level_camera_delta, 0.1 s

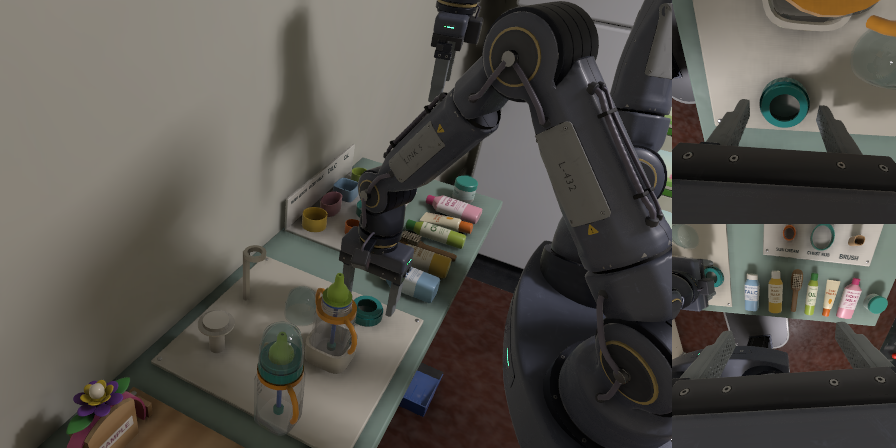R 208 316 918, 0 100 0, 28 0 96, 110. L 115 638 724, 0 100 0, -88 0 47, 73. Camera 676, 5 56 83, 100 -9 0

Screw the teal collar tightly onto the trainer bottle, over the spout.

R500500500500500500500 L500515500500500500500
